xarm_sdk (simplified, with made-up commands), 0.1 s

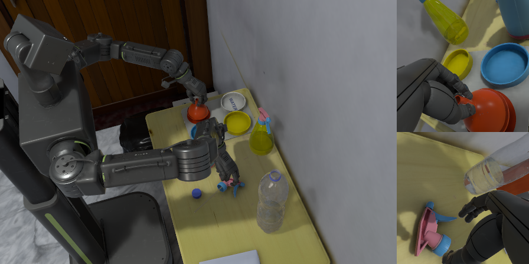R 498 -131 783, -19 -3 -98, 51 -86 -8, 55, tips 12 5 104, 20 73 106, 5 74 105, -9 34 56, -18 33 50. L 486 213 793, -3 0 -100, -76 65 2, 8, tips 12 -28 104, 18 -46 106, 3 -51 105, -10 -43 102, -23 -45 92. Base. Camera 316 -849 2083, 9 58 -81, 96 -26 -8
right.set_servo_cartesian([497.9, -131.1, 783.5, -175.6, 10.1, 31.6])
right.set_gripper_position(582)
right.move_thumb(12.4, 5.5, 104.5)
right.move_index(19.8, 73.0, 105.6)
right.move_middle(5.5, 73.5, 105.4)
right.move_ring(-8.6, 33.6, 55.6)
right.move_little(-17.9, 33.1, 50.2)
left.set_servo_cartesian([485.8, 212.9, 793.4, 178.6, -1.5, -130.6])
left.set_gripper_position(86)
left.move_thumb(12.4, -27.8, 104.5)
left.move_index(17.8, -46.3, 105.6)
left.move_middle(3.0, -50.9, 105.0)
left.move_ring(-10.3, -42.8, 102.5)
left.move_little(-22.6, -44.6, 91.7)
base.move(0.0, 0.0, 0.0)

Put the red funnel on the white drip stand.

right.set_servo_cartesian([497.9, -131.0, 783.5, -175.7, 10.1, 31.6])
right.set_gripper_position(524)
right.move_thumb(12.4, 13.5, 104.5)
right.move_index(19.8, 69.0, 105.6)
right.move_middle(5.5, 69.5, 105.4)
right.move_ring(-8.6, 33.6, 53.6)
right.move_little(-17.9, 33.1, 49.2)
left.set_servo_cartesian([486.5, 212.7, 786.5, 178.7, -1.5, -130.6])
left.set_gripper_position(0)
left.move_thumb(13.1, -37.0, 102.0)
left.move_index(17.0, -41.3, 103.6)
left.move_middle(3.6, -47.5, 104.0)
left.move_ring(-10.3, -42.7, 102.5)
left.move_little(-22.6, -44.5, 91.7)
